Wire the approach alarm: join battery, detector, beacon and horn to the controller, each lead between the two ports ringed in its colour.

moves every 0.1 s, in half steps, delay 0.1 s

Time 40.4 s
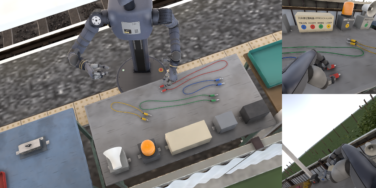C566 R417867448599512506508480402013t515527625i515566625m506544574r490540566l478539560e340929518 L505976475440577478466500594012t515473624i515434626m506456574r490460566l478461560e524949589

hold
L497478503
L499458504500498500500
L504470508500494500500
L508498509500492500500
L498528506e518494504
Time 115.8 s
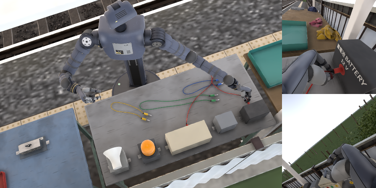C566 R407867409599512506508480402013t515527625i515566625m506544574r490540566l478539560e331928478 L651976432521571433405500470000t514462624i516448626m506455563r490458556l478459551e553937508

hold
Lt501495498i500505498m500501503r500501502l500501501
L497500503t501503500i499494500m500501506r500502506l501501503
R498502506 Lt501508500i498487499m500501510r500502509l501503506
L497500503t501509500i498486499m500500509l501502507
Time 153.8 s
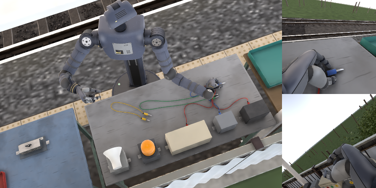C566 R407867409599512506508480402013t515527625i515566625m506544574r490540566l478539560e331928478 L606984472566573518526500403016t516475625i515432626m507456574r490460566l479461560e515953484

Lt499493499i501508499
Lt499493499
Li501506500
Lt499496499i500504499
Lt499489497i501511497m500500498r500499498l500500498
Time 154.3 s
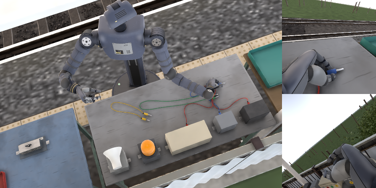C566 R407867409599512506508480402013t515527625i515566625m506544574r490540566l478539560e331928478 L606985472566573518526500403004t517467625i516440626m507456574r490460566l479461560e515953484

Lt500483494i502517493m500500497r500500497l501500497
Lt500482494i503518493m500500497
L498496499m500500497r500500497l501499497
L493476496m500500497r500500497
L483454486498508499500t500486495i502515495m500500497l500500498
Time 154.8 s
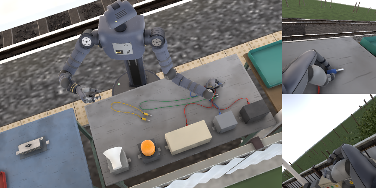C566 R407867409599512506508480402013t515527625i515566625m506544574r490540566l478539560e331929478 L606984472566573518526500403002t516465625i516442626m507456571r490460563l479461557e515953484

L468446477498520499500t500490497i500510497m500500497r500500497l500500498
L457454471500528500500t500492498i500509498m500500497l500500498
L454464466500534500500t501491498i501510497m500500497r500499497l500499498
L455476464500536500500t501489497i502512496m500500497l500499498
L455484464500536500500t501491497i501509497
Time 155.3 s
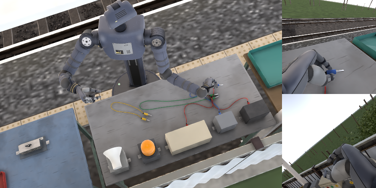C566 R407867409599512506508480402013t515527625i515566625m506544574r490540566l478539560e331928478 L598972464568574504507499400002t515466625i516441626m507456566r491460559l479460553e506956487

L455488464500536500500r499499499l500499499
L455490462500536500500r499498499
L455492462500536500500e477506526
L455494462500536500500e496508539
L457498463500536500500e504508539
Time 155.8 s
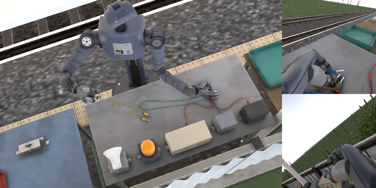C566 R407867409599512506508480402013t515527625i515566625m506544574r490540566l478539560e331928478 L586969453565574482473500404003t515466624i516442626m507456564r490458557l478459552e496959495

L458500461500536500500t501490497e498504531
L459500459500538500500t501491498e505502529
L457500459500538500500e527502534
L459502459499536502500t501490497e547500536
L459504457499536502500e557496531
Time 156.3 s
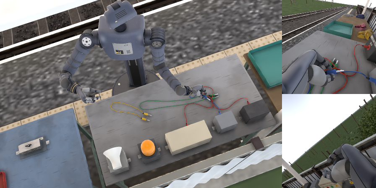C566 R407868409599512506508480402013t515527625i515566625m506544574r490540566l478539560e331928478 L574968440555574461442500418003t515466625i516442626m507456564r490457557l478459552e498961508

L462506456500536500500e563494525
L460508455500536500500t501489497i502511496m500499499e568490518
L461510453499538502500t501487496i502513495e554490507
L462510450499538502500t502486496i503514495e532492498
L464514448499536502500t502484495i503515495r500499499l500500499e519496487
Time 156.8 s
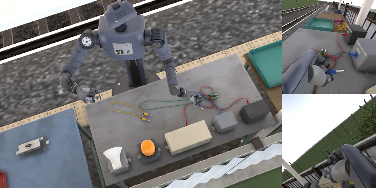C566 R407867409599512506508480402013t515527625i515566625m506544574r490540566l478539560e331928478 L562969427539574446419500442003t515466624i516442626m507455564r490457557l478459552e514959517

L466516445500536500500t502485495i502514495e516496482
L473518447500530500500t502484495i501515494
L482518452500520500500t502486496i501514495m500500499
L490516461499510502500t502488496i502512496
L495514469t502492498i502508498
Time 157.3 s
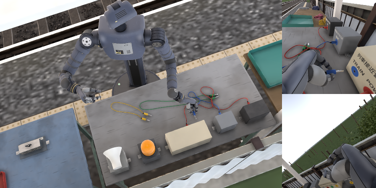C566 R407867409599512506508480402013t515527625i515566625m506544574r490540566l478539560e331928478 L553974412522575437406500467002t514466624i516442626m507455563r490457556l478459551e517958514

L499512483500502500500m500500501r500501500l501500501
L500506494i501509497r500501501
hold
hold
hold
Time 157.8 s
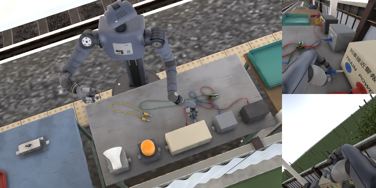C566 R407867409599512506508480402013t515527625i515566625m506544574r490540566l478539560e331928478 L553976407521575437405500469003t515466625i516441626m507455563r490458557l479459551e517958510

L501500503
L503500499496496499500
L504500493494492498500
L504500487494492498500
L505500485496492499500
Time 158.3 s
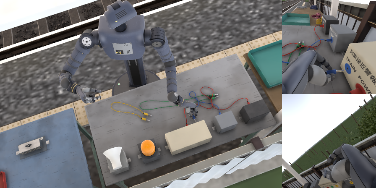C566 R407867409599512506508480402013t515527625i515566625m506544574r490540566l478539560e331928478 L554976406523573436406500466003t515466625i516441626m507455564r490458557l479459552e516958509

L504500487498494499500
L503500490
L504502493
L504500495
Le507496484
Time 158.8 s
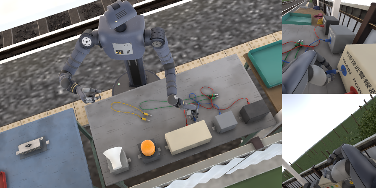C566 R407867409599512506508480402013t515527625i515566625m506544574r490540566l478539560e331928478 L555976402526572436407500462003t515466625i516441626m507455564r490458557l479459552e515958505

L502500501
L501502503
hold
Lt501490497m500501501
L500502500t501489497
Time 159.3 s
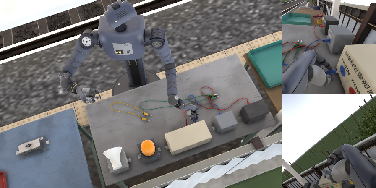C566 R407867409599512506508480402013t515527625i515566625m506544574r490540566l478539560e331928478 L555975402526572436407500463003t515466625i516442626m507455564r490458557l479459552e516958504

L499502497m499500500
L501502492i502510497r500499499
L504502487
L505500485
L505500485t503488496i502512496m500500499l500500499
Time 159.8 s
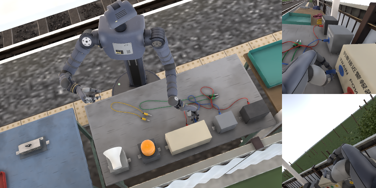C566 R407867409599512506508480402013t515527625i515566625m506544574r490540566l478539560e331928478 L555976400526572436407500462002t514466625i516441626m506455564r490457557l479459552e516958502

Lt505487496i502514495
L504504493t505485495i502516494
Lt506483495i503517494
Lt506481493i503518493
Lt505485495i502515495
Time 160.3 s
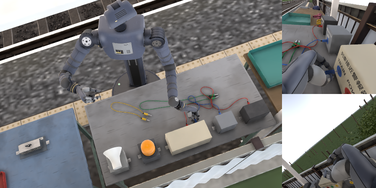C566 R407867410599512506508480402013t515527625i515566625m506544574r490540566l478539560e331928478 L556975399526572436407500462002t512465624i516442626m506455563r490457556l478459551e516957501

L503502499t501495499i500505499
L501500503t500501500i500499500
L501502504t500503500i500498500
L500504506t500503500i499497500
L498504514t500504500i499496500
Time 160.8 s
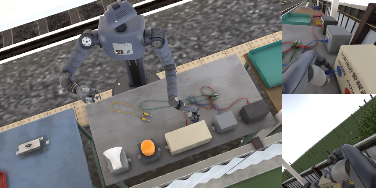C566 R407867409599512506508480402013t515527625i515566625m506544574r490540566l478539560e331928478 L556975399526572436407500463004t512467624i516440626m506455563r490457556l478459551e516957501

L493504521t501505500i499495499m500501505r500502503l500500503
L492504525t502503500m500501504r500501503l500501503
L491506527m500501508r500502506l501502506
L492506525t502500500r500501503l500501504
L494504519m500499504l500500503
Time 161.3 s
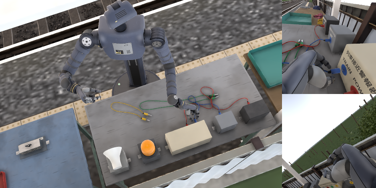C566 R407867409599512506508480402013t515527625i515566625m506544574r490540566l478539560e331928478 L554976404526572436407500463011t514472624i515434625m506456568r490458560l478460554e515958506

L498502512i500501500m500500502r500500502l500500502
Lm500500502
Lm500500502l500500502
Lm500500502r500500502
Lt500496500i500504500r500501503l501501501
L500500500t500495500l501501501
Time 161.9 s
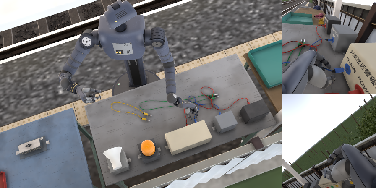C566 R407867409599512506508480402013t515527625i515566625m506544574r490540566l478539560e331928478 L553976406526572436407500462011t515472624i515434625m506457573r490459564l478460559e514958508

L503500497t500495500i500505500
Lt500496500i501505500
Lt500496500i501505500
Lt500496500i501505500
L499500502t500496500i500505500
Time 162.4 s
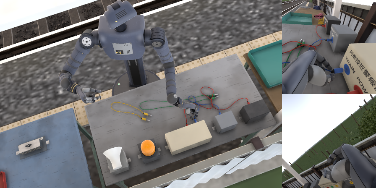C566 R407867409599512506508480402013t515527625i515566625m506544574r490540566l478539560e331928478 L554976405526572436407500462002t515466624i516440625m506457574r490460566l479461560e514958508

Lt500495500i500505500
L500500500t500500499i501506500
L501500498t500501500i501507499
L501500496i501508498
L502500492t501492498e507498477
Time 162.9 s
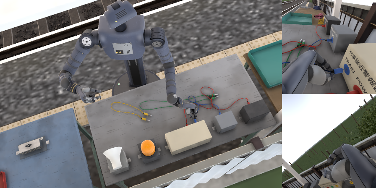C566 R407867409599512506508480402013t515527625i515566625m506544574r490540566l478539560e331928478 L554976405526572436407500462000t514464625i516445627m506457574r490460566l479461560e514958507

L502502486t502484495i502514495m500500498r500500498l500499498
L504502482t503477492i504520491m500500497r500500497l501500497
L504502480t503477491i504522490m500500497l501500497
L505502478t504478492m500500497r500500497l501500497
L506502475m500500497r500500497
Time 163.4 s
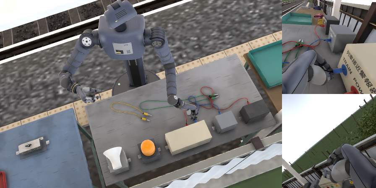C566 R407867410599512506508480402013t515527625i515566625m506544574r490540566l478539560e331929478 L554976403526572436408500462000t513463624i516446626m506457572r490460564l479461558e515958504

L506502475m500500497l500500498
L506504477m500500497r500500497l500500498
hold
L504504480m500500497r500499497l500499498
hold
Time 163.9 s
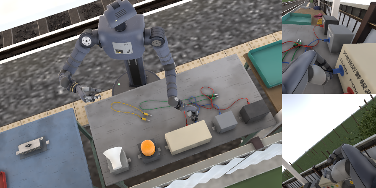C566 R407867410599512506508480402013t515527625i515566625m506544574r490540566l478539560e331929478 L555976400526573436408500462000t513462624i516446626m506457567r491460559l479461554e515958501

hold
L504504489m500499498r499499498l500499499
L501502496
L502502501
L501502503m500499499r500498499l500499499
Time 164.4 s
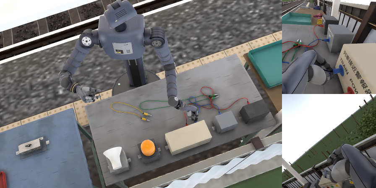C566 R407867410599512506508480402013t515527625i515566625m506544574r490540566l478539560e331929478 L555976400526572436408500462000t513462624i516446626m506456564r490459557l479459552e515958502

L499500504
L499500504
Lt503482494i503520492
L499502504t502488496i502514495
Lt502490497i502512496
Li502512496
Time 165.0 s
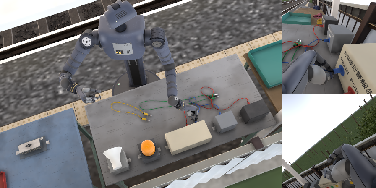C566 R407867409599512506508480402013t515527625i515566625m506544574r490540566l478539560e331929478 L555976401526572436407500462000t514462625i517446626m506455563r490457556l478458551e515958503

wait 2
Lt501491497i501510496m500500501r500500501
Lt501498498i500501498m500501505r500502503l500501501
L501500504t501507499i499491499m500500506r500502505l500501504
Lt500510500i498488499m500502507r500502508l501502505
Lt500510501i498488500m500500503r500501507
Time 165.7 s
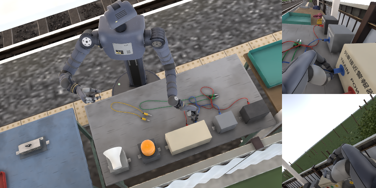C566 R407868409599512506508480402013t515527625i515566625m506544574r490540566l478539560e331929478 L555976401526572436407500463000t515463624i517445626m506455566r490458558l478459552e515958503

Lt500506500i499494500m500500502l500501502
Lt500502500m500500502l500500502
Lm500500502r500500501l500500502
Lm500500502
L499500504t500499500m500500502l500500502
hold
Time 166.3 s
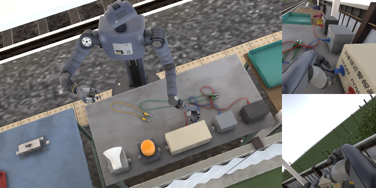C566 R407867409599512506508480402013t515527625i515566625m506544574r490540566l478539560e331929478 L555976401526572436407500462014t515473624i515433625m506456572r490460566l478460558e515958504

L498502506
L496492511l501501501
L493476516e503498497
L484454524498506499500e508498507
L473436531498518499500e516496522
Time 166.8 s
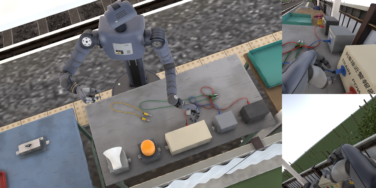C566 R407867409599512506508480402013t515527625i515566625m506544574r490540566l478539560e331928478 L554974403526572436407500462013t515473624i515433625m507456574r490460566l479461560e515958505

L467430531498528499500e522496528
L467432525498532499500e530492524
L468440519498536499500
L468446513498536499500
L468450508497536501500
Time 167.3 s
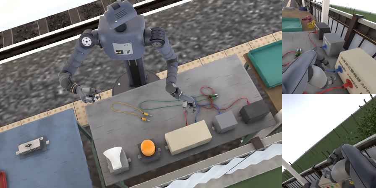C566 R407867409599512506508480402013t515527625i515566625m506544574r490540566l478539560e331928478 L545956409510571430401500486013t515473624i515433625m507456574r490460566l479461560e522956515

L470452507497536501500
L471454505498538499500e544480502
L471456505498536499500e547478498
L472458503497536501500
L474460502497536501500
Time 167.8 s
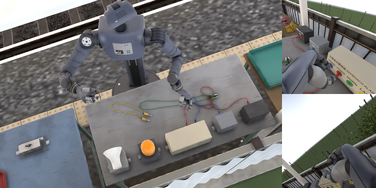C566 R407867409599512506508480402013t515527625i515566625m506544574r490540566l478539560e331928478 L536943410486570430402500520013t515473624i515433625m507456574r490460566l479461560e532952519

L475462500497536501500
L473464500497536501500
L475466500497538501500
L477466499499538502500
L478468497499536502500
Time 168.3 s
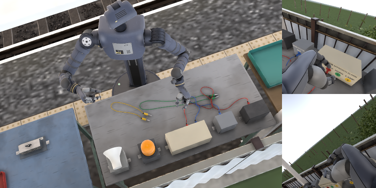C566 R407867409599512506508480402013t515527625i515566625m506544574r490540566l478539560e331928478 L528932410462568437414500552013t515473624i515433625m507456574r490460566l479461560e543945520

L478470497497536501500e543466478
L480474498497536501500e542464482
L482478498497536501500
L488484498499532502500
L494492500499524502500
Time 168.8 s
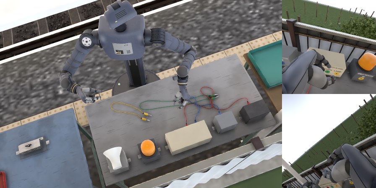C566 R407867409599512506508480402013t515527625i515566625m506544574r490540566l478539560e331928478 L521924409443567453436500577013t515473624i515433625m507456574r490460566l479461560e553936518

L497496501499514502500
hold
hold
hold
hold
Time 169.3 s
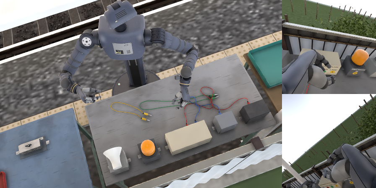C566 R407867409599512506508480402013t515527625i515566625m506544574r490540566l478539560e331928478 L520923409437567460446500584013t515473624i515433625m507456574r490460566l479461560e556934518

hold
R503500505
R504498506
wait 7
R501500503503500497500
R505498504506498494500
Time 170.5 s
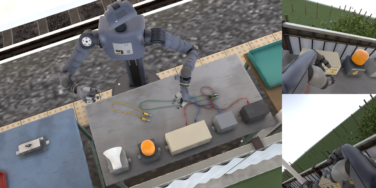C566 R408867409599512506508480402013t515527625i515566625m506544574r490540566l478539560e331928477 L520923409437567460446499584013t515473624i515433625m507456574r490460566l479461560e556934518

R508496507510496489500e507502492
R512492508514494483500e507502492
R515490507518492476500e509502492
R516486507524490472500e511504491
R516486507529488469500e511504491
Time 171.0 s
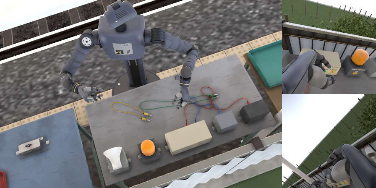C566 R411865410599498511511490401013t515527625i515566625m506544574r490540566l478539560e331929477 L520923409437567460446499584013t515473624i515433625m507456574r490460566l479461560e556934518

R518484508535486465500e511504491
R519484506540484461500e513506492
R518484504543482457500e513508492
R516484501549480453500e515508492
R515486499556478451500e515508492
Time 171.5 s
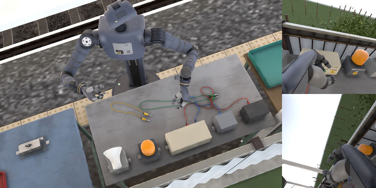C566 R415859411590461517526517405013t515527625i515566625m506544574r490540566l478539560e333930477 L520923409437567460446499584013t515473624i515433625m507456574r490460566l479461560e556934518

R513490494559474448500e517510493
R512496489564472445500e518510491
R509502484569470445500e520512492
R511508480574466442500e520512492
R510516476577464439500
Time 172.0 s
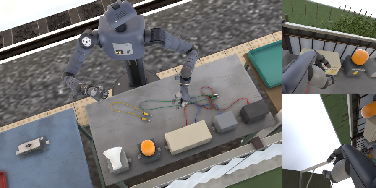C566 R417855408557418499562543435013t515527625i515566625m506544574r490540566l478539560e335932477 L520923409437567460446499584013t515473624i515433625m507456574r490460566l479461560e556934518

R511526472579464438500
R514536471581464438500
R516548471584462437500
R519558473585462433500
R525568475586464431500e530520497
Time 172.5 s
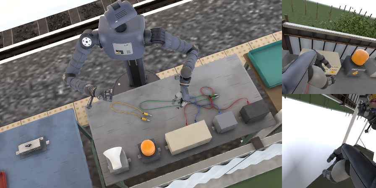C566 R419863397515418445597523492013t515527625i515566625m506544574r490540566l478539560e337933476 L520923409437567460446499584013t515473624i515433625m507456574r490460566l479461560e556934518

R528578478586464431500e524514497
R533586483586466431500
R535592490587470432500e520512496
R539596498587474432500e516508495
R540598507585478433500e516508497
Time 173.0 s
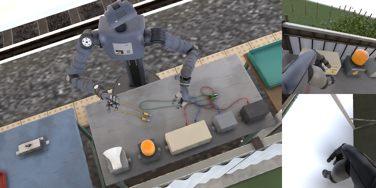C566 R426887389505479402588454514013t515527625i515566625m506544574r490540566l478539560e342938477 L520923409437567460446499584013t515473624i515433625m507456574r490460566l479461560e556934518

R542600514582482434500e516508497
R539600521582488436500e514506496
R537598527579494438500e512506495
R538594533576498441500e512504495
R536590539572502446500e512504495
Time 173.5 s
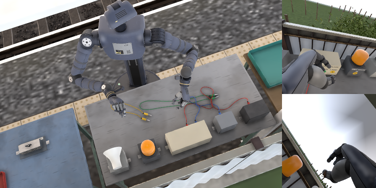C566 R438916393527544415545416470013t515527625i515566625m506544574r490540566l478539560e345940478 L520923409437567460446499584013t515473624i515433625m507456574r490460566l479461560e556934518

R531586542571506451500e510504495
R528582543567508455500e510504495
R524576543562512459500e510502495
R519570544558514464500e508500494
R517564545552516469500e508500494
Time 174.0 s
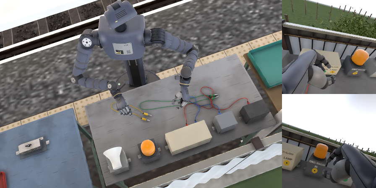C566 R447940405551571451506440421013t515527625i515566625m506544574r490540566l478539560e348942479 L520923409437567460446499584013t515473624i515433625m507456574r490460566l479461560e556934518

R515558545546516475500e508500494
R512552542543516478500e506500494
R507546536537516483500e506500494
R504540533532514485500e506500494
R505534531527512488500e504500493
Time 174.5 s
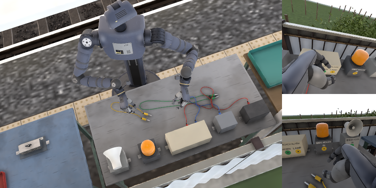C566 R451955416563573473483479404013t515527625i515566625m506544574r490540566l478539560e350944479 L520923409437567460446499584013t515473624i515433625m507456574r490460566l479461560e556934518

R504528527521512492500e504498493
R502520520516510495500e504498493
R501514515512506495500e502498494
R499508508e500498494
R499504504e500496494
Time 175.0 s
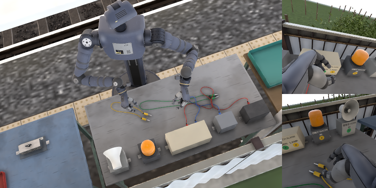C566 R452961422566572481472499404013t515527625i515566625m506544574r490540566l478539560e351944479 L520923409437567460446499584013t515473624i515433625m507456574r490460566l479461560e556934518

hold
hold
hold
R522506497500502500500
R543516491500504500500
R558542490500508500500
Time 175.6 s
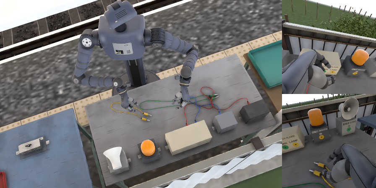C566 R453962422566572481472500404013t515527625i515566625m506544574r490540566l478539560e352945479 L520923409437567460446500584013t515473624i515433625m507456574r490460566l479461560e556934518

R559568488499510502500e568522499
R544576493499508502500e551518504
R525568495498506499500e533512509
R513558500
R506544502
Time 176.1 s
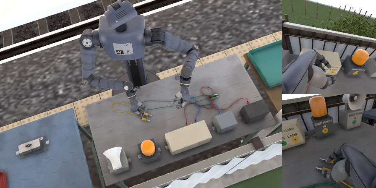C566 R466977419565573476465500406013t515527625i515566625m506544574r490540566l478539560e367950481 L520923409437567460446499584013t515473624i515433625m507456574r490460566l479461560e556934518

R501534503
R501524503
R499514502
R499510502
hold
